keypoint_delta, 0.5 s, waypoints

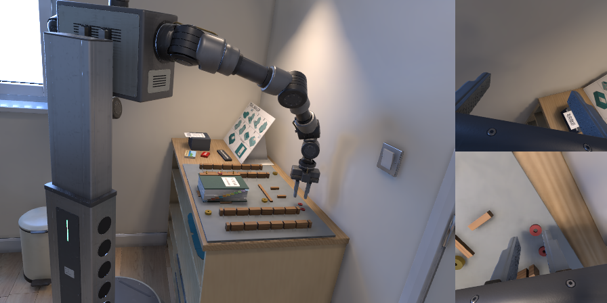R 380 599 1270, 0 100 0, 99 0 -11, 32. L -436 218 1811, 19 49 85, 98 -2 -21, 110. Base. Camera 652, 4 33 94, 99 -12 0

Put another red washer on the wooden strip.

R507503500500499500500499501 L499499500501502500501502500 B500500501
